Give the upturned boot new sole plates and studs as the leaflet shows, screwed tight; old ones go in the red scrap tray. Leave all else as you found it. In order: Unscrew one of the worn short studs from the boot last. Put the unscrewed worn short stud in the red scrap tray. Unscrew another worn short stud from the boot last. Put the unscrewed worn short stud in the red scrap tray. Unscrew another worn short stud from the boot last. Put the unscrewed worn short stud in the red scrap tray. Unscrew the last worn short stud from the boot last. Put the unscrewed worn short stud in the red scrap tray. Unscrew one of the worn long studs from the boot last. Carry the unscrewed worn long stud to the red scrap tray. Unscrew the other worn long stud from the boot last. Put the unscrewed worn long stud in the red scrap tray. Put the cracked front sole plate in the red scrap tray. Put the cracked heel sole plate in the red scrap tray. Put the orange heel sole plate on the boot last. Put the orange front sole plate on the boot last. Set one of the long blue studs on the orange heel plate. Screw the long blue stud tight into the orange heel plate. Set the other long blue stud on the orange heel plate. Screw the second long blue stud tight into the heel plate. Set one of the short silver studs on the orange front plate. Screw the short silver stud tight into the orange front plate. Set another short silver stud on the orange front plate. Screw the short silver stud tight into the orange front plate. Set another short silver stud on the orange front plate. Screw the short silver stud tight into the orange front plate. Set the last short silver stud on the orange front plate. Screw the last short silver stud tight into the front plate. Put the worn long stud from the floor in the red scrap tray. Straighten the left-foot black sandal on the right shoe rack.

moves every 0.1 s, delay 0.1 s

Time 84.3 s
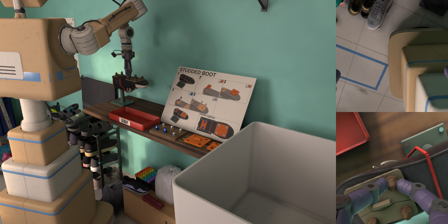C520 R447583614500600500461500592008t500488645i500512646e465494565 L318636607500600500596500473126t500575646i500426647e273595563

R499498499500441500500e499501501
R499498499500441500500
R499499499500440500500e500502501
R499498499500440500500
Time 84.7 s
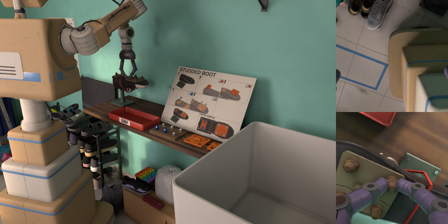C520 R447582614500600500402500519008t500488645i500512646e464493565 L318636607500600500596500473126t500575646i500426647e272596563

R499498499500441500500e500503502
R499499499500440500500
R499499498501440500500e500502501
R499498498501440500500
